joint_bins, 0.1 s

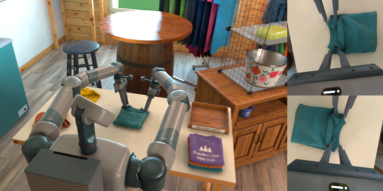R joints 100 10 -109 45 -57 82 -58, 777 -67 32, -8 24 -97, 100 0 -9, 29. L joints 98 12 -104 46 -62 83 -58, 778 76 32, -8 -24 -97, -100 0 8, 29. Torso joints 527. Base. Camera -588 -347 1045, 82 18 -55, 23 -97 2

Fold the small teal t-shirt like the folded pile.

129 129 128 131 123 121 129 58 129 130 127 132 124 121 129 57 128 128 128 128
